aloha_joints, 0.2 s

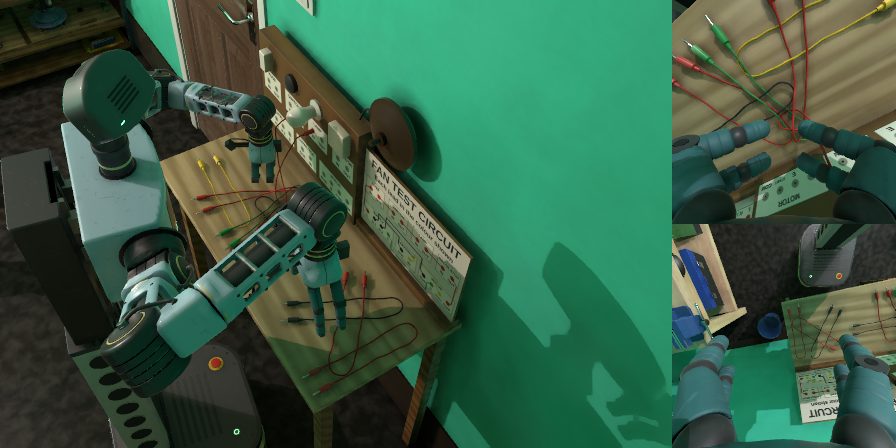R joints 23 126 4 117 -46 98 114, 316 -354 436, 0 0 -100, 0 100 0, 112, tips 19 -66 131, 19 66 131, -19 66 131, -19 -66 131. L joints 33 56 -43 125 61 -103 -58, 388 236 131, 4 4 -100, 36 93 5, 23, tips 19 20 109, 19 -20 109, -19 -20 109, -19 20 109. Torso joints 744. Base. Camera 103 -936 1382, 25 59 -77, 93 -37 2
[0.569, 0.977, -0.743, 2.182, 1.057, -1.792, -1.020, 0.21, 0.019, 0.020, 0.109, 0.019, -0.020, 0.109, -0.019, -0.020, 0.109, -0.019, 0.020, 0.109, 0.398, 2.204, 0.069, 2.038, -0.807, 1.716, 1.987, 1.00, 0.019, -0.066, 0.131, 0.019, 0.066, 0.131, -0.019, 0.066, 0.131, -0.019, -0.066, 0.131, 0.744, 0.000, 0.000, 0.000]

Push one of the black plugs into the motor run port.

[0.665, 0.758, -0.924, 2.027, 0.952, -1.787, -1.283, 0.21, 0.019, 0.020, 0.109, 0.019, -0.020, 0.109, -0.019, -0.021, 0.109, -0.019, 0.021, 0.109, 0.400, 2.203, 0.067, 2.038, -0.807, 1.717, 1.986, 1.00, 0.019, -0.066, 0.131, 0.019, 0.066, 0.131, -0.019, 0.066, 0.131, -0.019, -0.066, 0.131, 0.744, 0.000, 0.000, 0.000]
